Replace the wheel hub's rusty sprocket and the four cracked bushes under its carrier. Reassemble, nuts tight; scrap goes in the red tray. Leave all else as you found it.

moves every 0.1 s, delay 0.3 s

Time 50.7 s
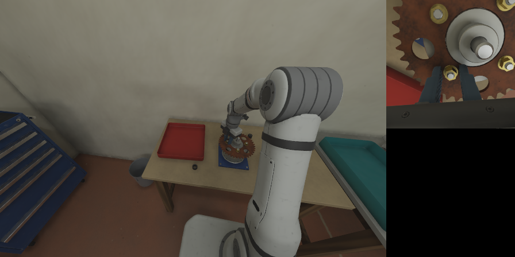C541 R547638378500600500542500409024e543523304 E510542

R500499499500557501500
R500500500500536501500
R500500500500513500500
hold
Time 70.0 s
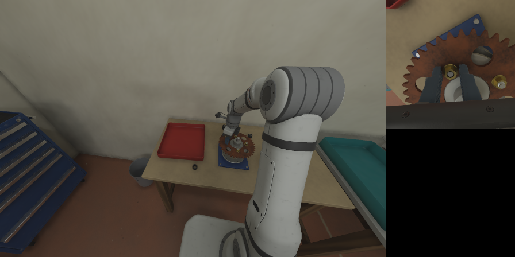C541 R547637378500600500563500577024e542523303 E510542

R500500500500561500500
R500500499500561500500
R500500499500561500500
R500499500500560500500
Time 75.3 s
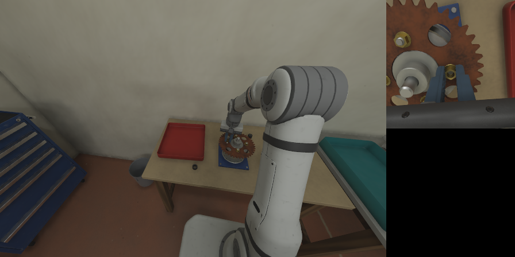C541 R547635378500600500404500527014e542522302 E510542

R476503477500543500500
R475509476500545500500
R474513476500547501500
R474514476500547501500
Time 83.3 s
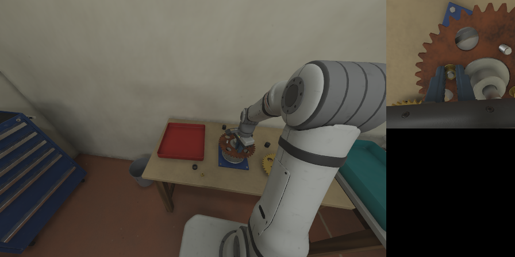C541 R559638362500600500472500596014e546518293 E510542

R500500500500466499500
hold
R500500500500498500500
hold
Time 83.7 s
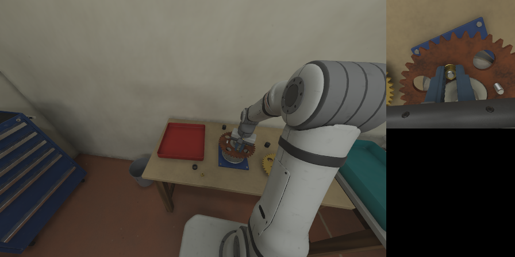C541 R559638362500600500408500540014e546518293 E510542

hold
R500500500500501500510
hold
R500500500500503500500
R500500500500507500500
R500500500500518500500
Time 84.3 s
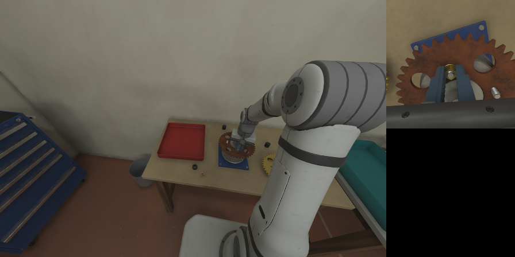C541 R559638362500600500407500536016e546518293 E510542

R500500500500530500500
R500500500500544500500
R500500499500554500500
R500500499500559500500
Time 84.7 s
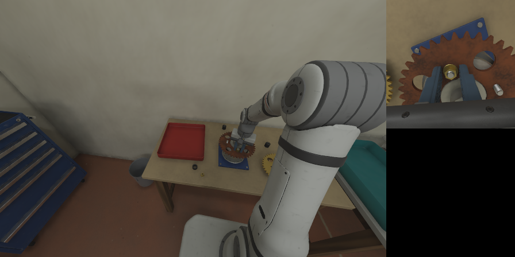C541 R559638362500600500412500548024e546518293 E510542

R500499500500560500500
R500499500500561500500
R500500500501561500500
R500500500501561500500
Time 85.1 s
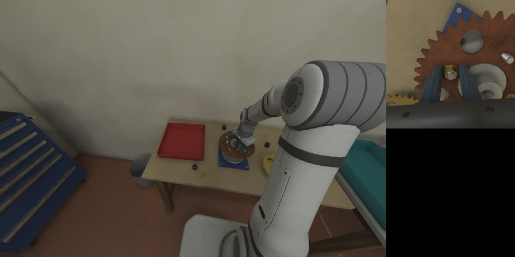C541 R559638362500600500457500590024e546518293 E510542

R500500500500561501500
R500500500500560501500
R500500500500560500500
R500500500500561500500
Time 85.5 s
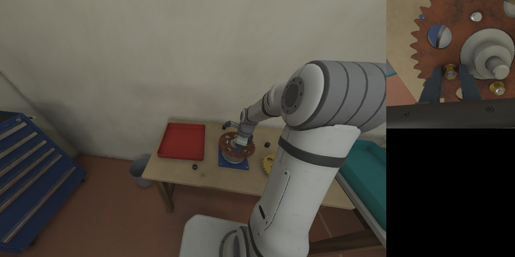C541 R559638362501600500544500590024e546518293 E510542

R500500500500561500500
R500500500500561501500
R500499500500560501500
R500499500500560500500
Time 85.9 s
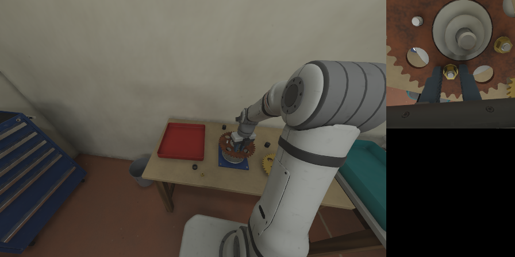C541 R559638362500600500599500510024e546518293 E510542

R500500500500561500500
R500500500500561500500
R500500500500561500500
R500500500500560500500
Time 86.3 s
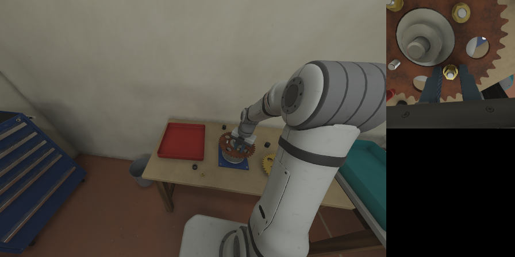C541 R559638362500600500570500429024e546518293 E510542

R500500500501560500500
R500500499501561500500
R500500499500557500500
R500500500500536500500
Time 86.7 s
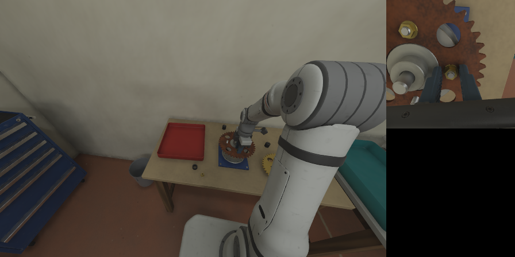C541 R559638362500600500499500400024e546518293 E510542

R500500501500513500500
R500499500
hold
hold
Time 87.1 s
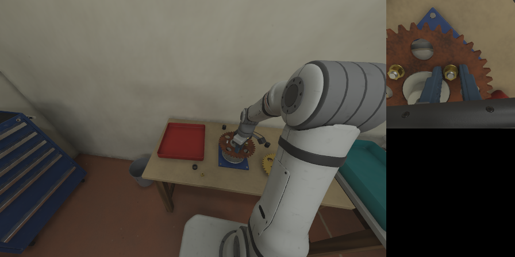C541 R559638362500600500424500436024e546518293 E510542

hold
R500500500500500500476
R500500500500499500500
R500500500500497500500
R500500500500493500500
R500501500500482500500
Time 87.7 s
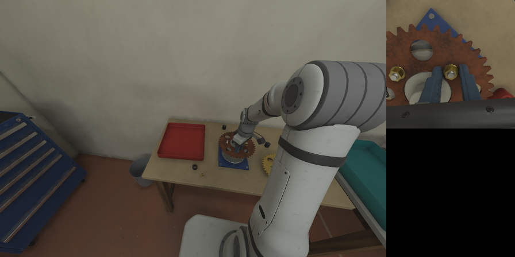C541 R559638362500600500423500437024e546518293 E510542

R500500500500470500500
R500500500500456500500
R500500500500445500500
R500500500500440500500
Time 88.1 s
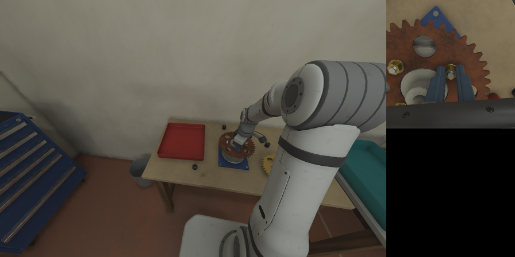C541 R559637362500600500436500423014e546518293 E510542

R500500500500440500500
R500500500500440500500
R500500500500439500500
R500500500500439500500
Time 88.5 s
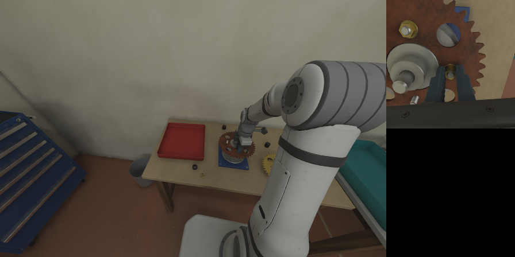C541 R559637362500600500500500400014e546518293 E510542

R500500500500439499500
R500500500500439499500
R500500500500439500500
R500500500500440500500
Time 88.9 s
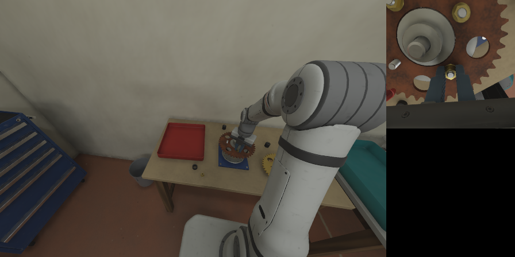C541 R559637362500600500578500437014e546518293 E510542

R500500500500440499500
R500500500500439499500
R500500500500439500500
R500500500500439500500
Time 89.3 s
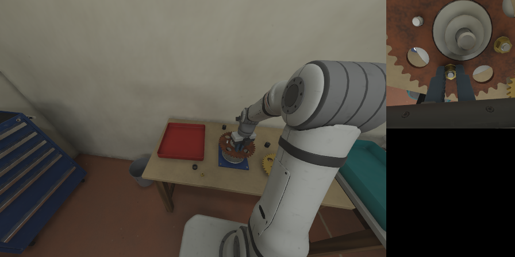C541 R559637362500600500595500532014e546518293 E510542

R501500500500439499500
R501500500500440499500
R501500500500440500500
R501500500500439500500
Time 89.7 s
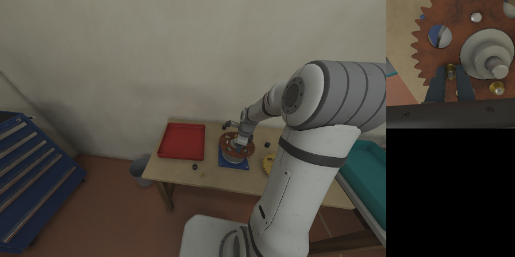C541 R559637362500600500533500594014e546518293 E510542

R500500500500439499500
R500500500500439499500
R500500500500444500500
R500501500500464500500
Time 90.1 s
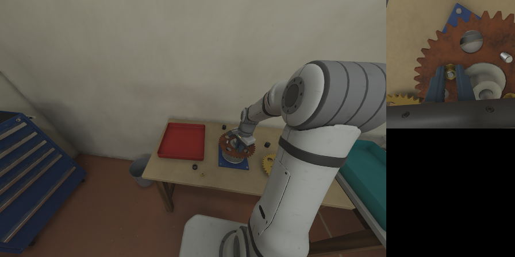C541 R559637362500600500457500590014e546518293 E510542

hold
hold
hold
R500501500500501500510
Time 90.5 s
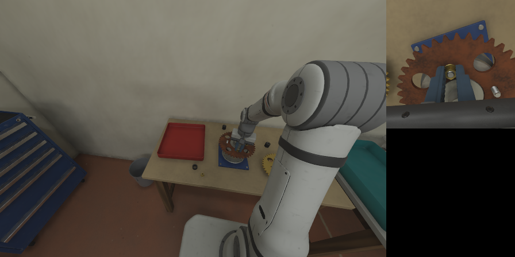C541 R559637362500600500407500536014e546518293 E510542

hold
R500501500500503500500
R500500500500508500500
R500500500500518500500
R500500500500530500500
R500500500500544500500
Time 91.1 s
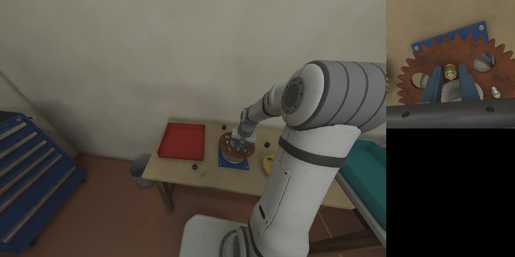C541 R559637362500600500407500537024e546518293 E510542

R500500500500555500500
R500499500501560500500
R500499500500560500500
R500500500500560500500
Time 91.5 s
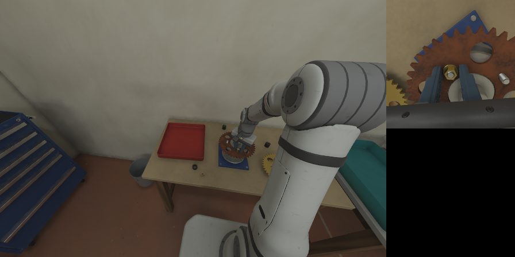C541 R559637362500600500431500572024e546518293 E510542

R500500500500561500500
R500500500500561500500
R500500500500561500500
R500500500500560500500
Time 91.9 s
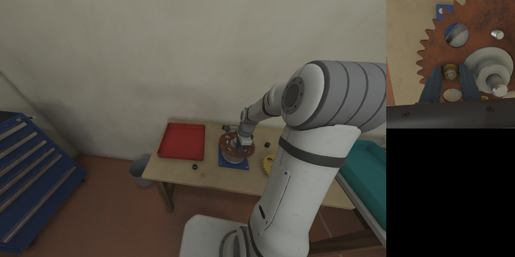C541 R559637362500600500512500599024e546518293 E510542

R500500500500560500500
R500499499500561501500
R500500500501561501500
R500500500500561500500
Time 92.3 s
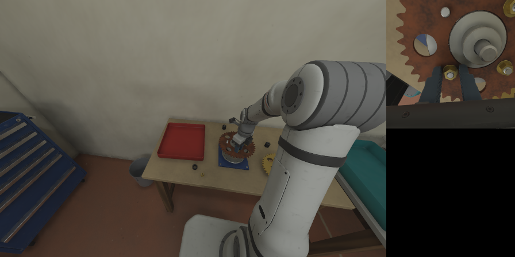C541 R559637362500600500585500553024e546518293 E510542

R500500500500560500500
R500500500500560500500
R500500499500561500500
R500499500500561500500
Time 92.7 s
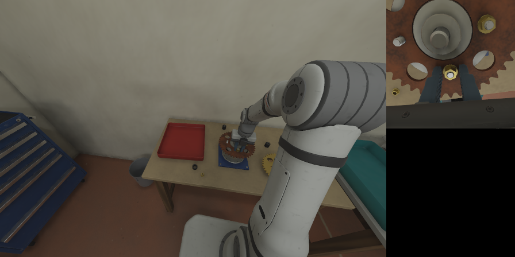C541 R559637362500600500594500466024e546518293 E510542

R500500500500561500500
R500500500501560500500
R500500500501560500500
R500499500500561501500
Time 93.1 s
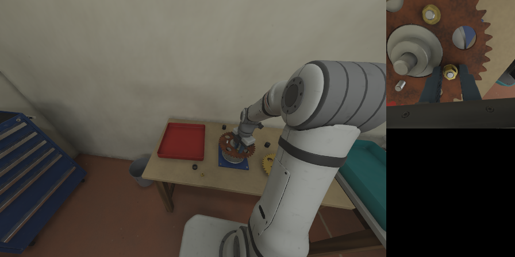C541 R559637362500600500532499405024e546518293 E510542

R500500500500557501500
R500500500500536500500
hold
hold
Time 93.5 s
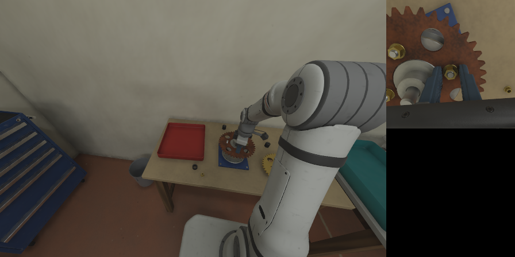C541 R559637362500600500446500416024e546518293 E510542

hold
R500500500500500500476
R500500500500499500500
R500500500500497500500
R500500500500493500500
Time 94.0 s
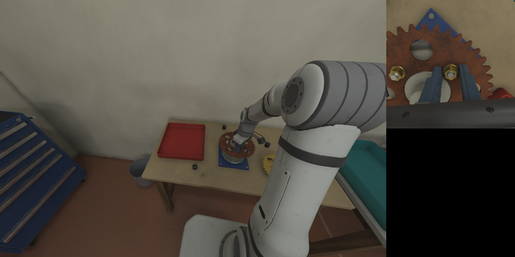C541 R559637362500600500423500437024e546518293 E510542

R500500500500482500500
R500500500500470500500
R500500500500456500500
R500500500500446500500
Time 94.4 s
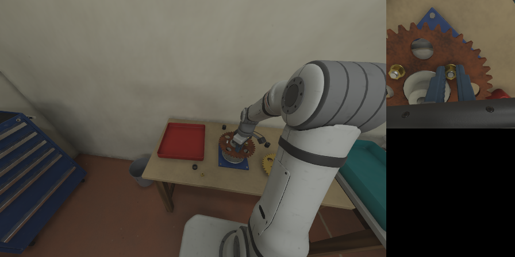C541 R559637362500600500426500433014e546518293 E510542

R500500500500441500500
R500500500500439500500
R500500500500439500500
R500500500500440500500
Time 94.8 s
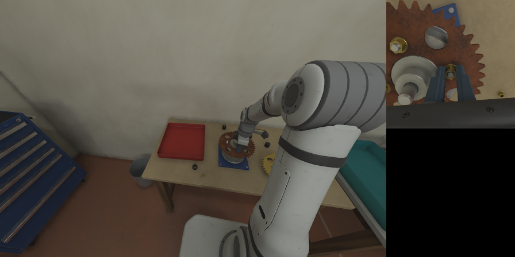C541 R559637362500600500477500403014e546518293 E510542

R500500500500440500500
R500500500500439500500
R500500500500439499500
R500500500500439499500
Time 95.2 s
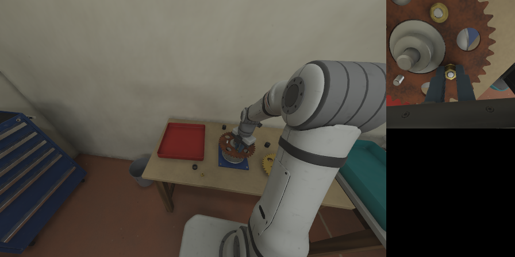C541 R559637362500600500562500421014e546518293 E510542

R500500500500439500500
R500500500500439500500
R500500500500440500500
R500500500500440500500
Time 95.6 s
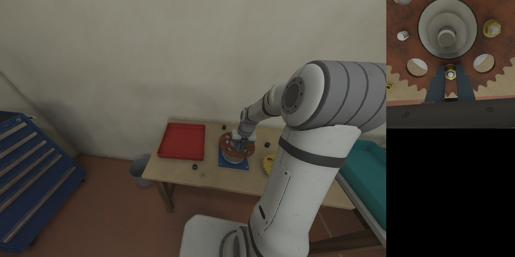C541 R559637362500600500599500488014e546518293 E510542

R500500500500439499500
R500500500500439499500
R500500500500439500500
R500500500500440500500
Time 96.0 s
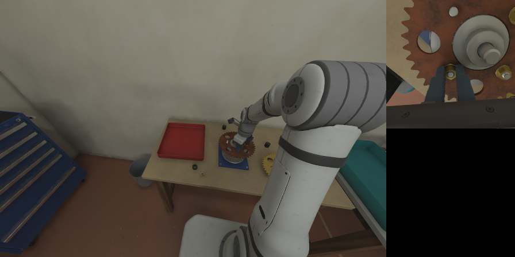C541 R559637362500600500572500570014e546518293 E510542

R500500500500440500500
R500500500500439500500
R500500500500439500500
R500500500500443500500
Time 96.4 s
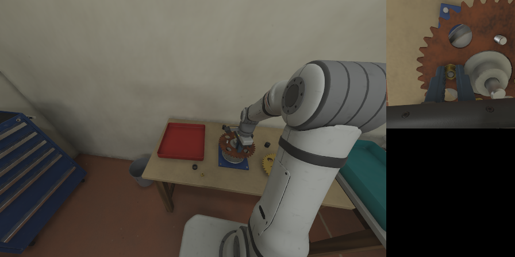C541 R559637362500600500479500598014e546518293 E510542

R500500500500464500500
hold
hold
hold
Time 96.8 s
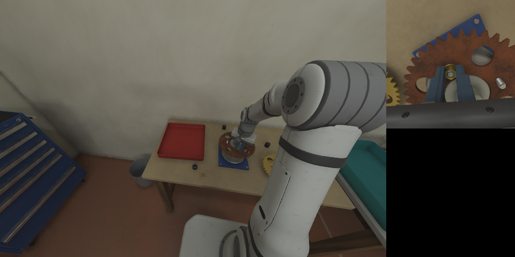C541 R559637362500600500416500555014e546518293 E510542

R500501500500500500510
R500501500500501500500
R500501500500503500500
R500500500500507500500
R501500500500518500500
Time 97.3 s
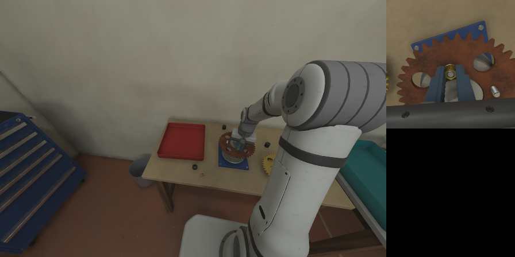C541 R559637362500600500407500536014e546518293 E510542

R500500500500530500500
R500500500500544500500
R500500500500554500500
R500499500500559500500
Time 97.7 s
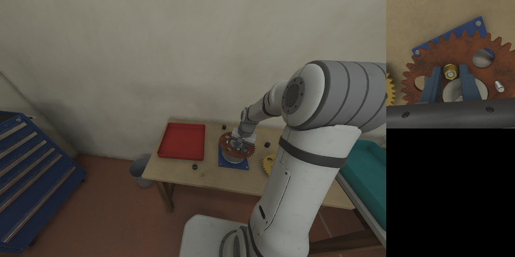C541 R559637362500600500415500553024e546518293 E510542

R500500500500561500500
R500500500500561500500
R500500499500561500500
R500499500500560500500
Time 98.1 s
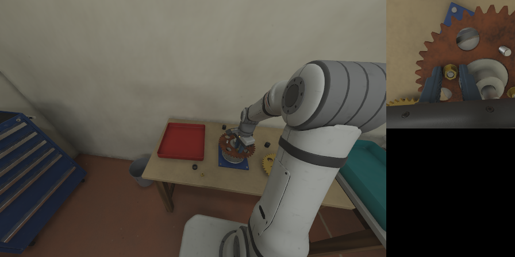C541 R559637362500600500468500595024e546518293 E510542

R500499500500560500500
R500500500500561500500
R500500500500561500500
R500500500500561500500
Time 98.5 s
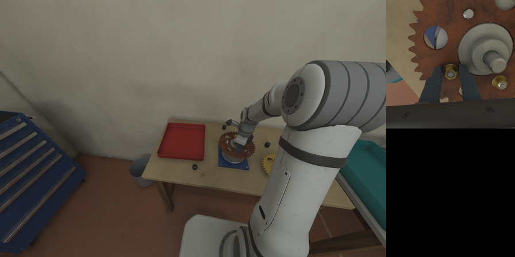C541 R559637362500600500563500578024e546518293 E510542

R500500500500560501500
R500500500500560501500
R500500500500561500500
R500500500500561500500
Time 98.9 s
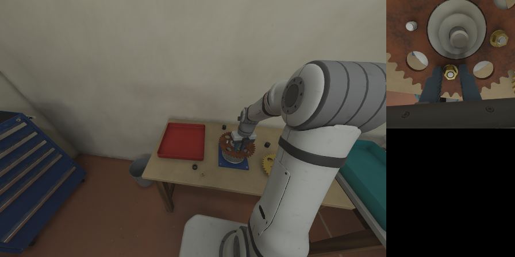C541 R559637362500600500600500499024e546518293 E510542

R500500499500561500500
R500500499500561500500
R500500500500560500500
R500500500501560500500
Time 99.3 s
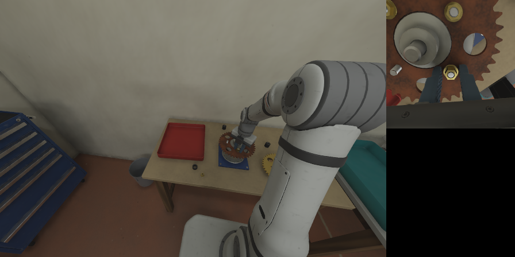C541 R559637362500600500570500428024e546518293 E510542

R500499500501561500500
R500499500500561500500
R500500500500556500500
R500500500500535500500
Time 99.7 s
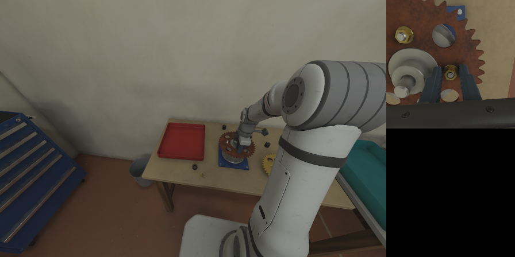C541 R559637362500600500488500401024e546518293 E510542

R500499500500513500500
hold
hold
R500500500500500500476
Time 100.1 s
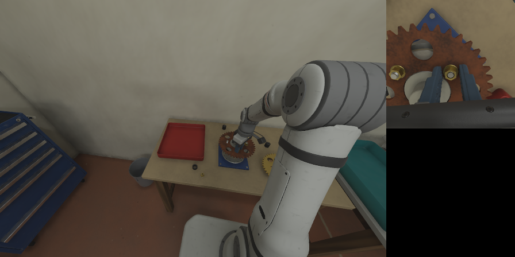C541 R559637362500600500424500435024e546518293 E510542

R500500500500499500500
R500500500500497500500
R500500500500493500500
R500500500500482500500
R500500500500470500500
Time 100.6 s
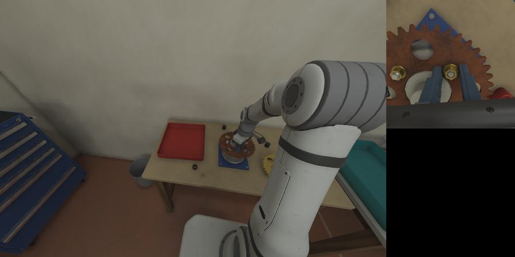C541 R559637362500600500422500437024e546518293 E510542

R500500500500456500500
R500500500500445500500
R500500500500441500500
R500500500500440500500
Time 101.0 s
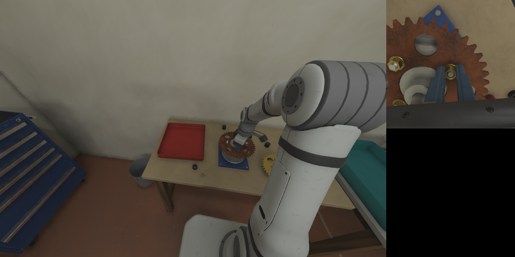C541 R559637362500600500436500423014e546518293 E510542

R500500500500439500500
R500500500500439500500
R500500500500439500500
R500500500500440500500
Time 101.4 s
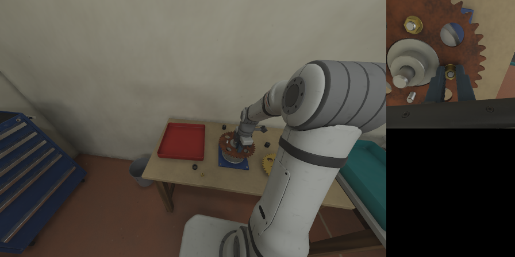C541 R559637362500600500521500402014e546518293 E510542

R500500500500440499500
R500500500500439499500
R500500500500439500500
R500500500500439500500
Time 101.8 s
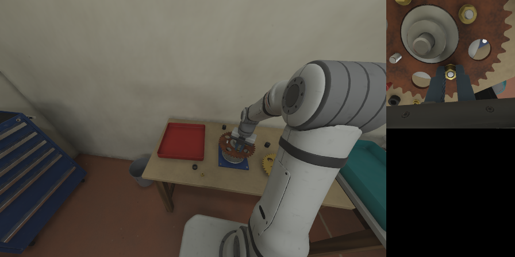C541 R559637362500600500590500456014e546518293 E510542

R500500500500439499500
R500500500500439499500
R500500500500440499500
R500500500500440500500
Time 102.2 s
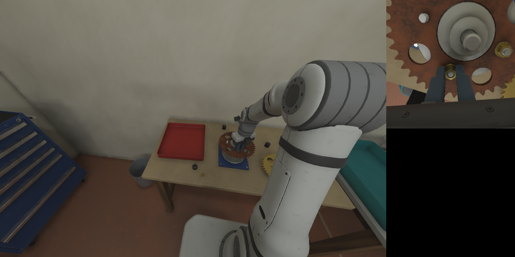C541 R559637362500600500591500543014e546518292 E510542

R500500500500439500500
R500500500500439499500
R500500500500439499500
R500500500500439500500
